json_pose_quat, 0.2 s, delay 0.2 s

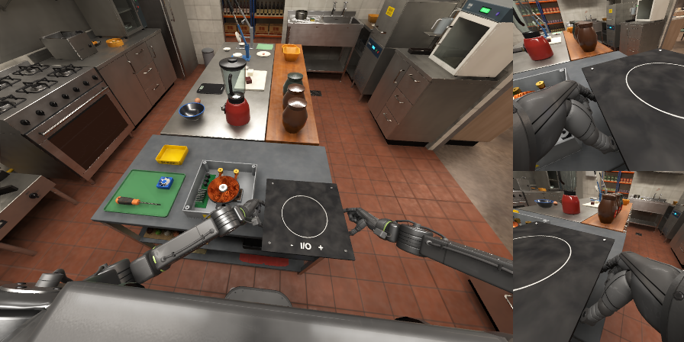R 410 -296 102, -1 56 -83, 100 1 0, 54, tips 14 -7 103, 13 82 106, 5 37 62, -8 34 55, -18 33 50. L 409 7 100, -2 -56 -83, -100 2 1, 54, tips 14 7 103, 13 -82 106, 5 -37 62, -8 -34 56, -18 -33 50. Base. Head 6 51. Camera 129 6 724, 62 6 -78, 10 -99 0
{"right": {"position": [0.410, -0.296, 0.102], "rotation": [0.210, -0.672, -0.679, -0.207], "gripper": 0.054, "thumb": [0.014, -0.007, 0.103], "index": [0.013, 0.082, 0.106], "middle": [0.005, 0.037, 0.062], "ring": [-0.008, 0.034, 0.055], "little": [-0.018, 0.033, 0.050]}, "left": {"position": [0.409, 0.007, 0.100], "rotation": [0.212, 0.672, -0.681, 0.202], "gripper": 0.054, "thumb": [0.014, 0.007, 0.103], "index": [0.013, -0.082, 0.106], "middle": [0.005, -0.037, 0.062], "ring": [-0.008, -0.034, 0.056], "little": [-0.018, -0.033, 0.050]}, "base": [0.000, 0.000, 0.000], "head": [0.100, 0.899]}

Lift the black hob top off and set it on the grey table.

{"right": {"position": [0.403, -0.303, 0.103], "rotation": [0.212, -0.666, -0.686, -0.205], "thumb": [0.016, -0.007, 0.103], "index": [0.022, 0.081, 0.106]}, "left": {"position": [0.403, -0.014, 0.103], "rotation": [0.214, 0.663, -0.688, 0.203], "gripper": 0.053, "thumb": [0.017, 0.007, 0.103], "index": [0.021, -0.079, 0.107], "middle": [0.005, -0.037, 0.063], "ring": [-0.008, -0.034, 0.057], "little": [-0.017, -0.032, 0.050]}}
